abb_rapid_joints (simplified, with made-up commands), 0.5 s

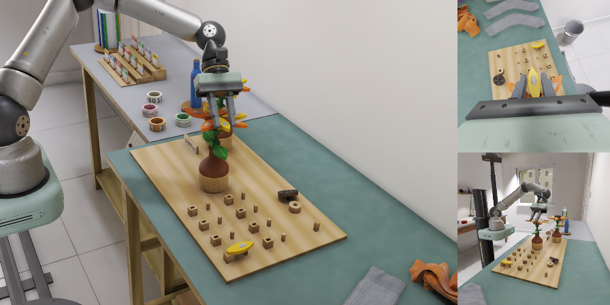R joints -43 51 -78 100 9 55 72, 510 -209 234, -15 -66 -73, -98 19 4, 29. Torso joints 468. Base. Camera -49 -1157 816, 44 73 -52, 87 -49 5
MoveAbsJ [-43.2,50.9,-78.2,100.3,9.0,55.4,71.7], v10, fine, tool0;
g_MoveTo 29.3;
Set_torso [467.9];
Set_base [0.0,0.0,0.0];

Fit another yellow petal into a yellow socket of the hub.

MoveAbsJ [-40.5,45.3,-76.1,98.2,10.9,59.0,68.2], v50, fine, tool0;
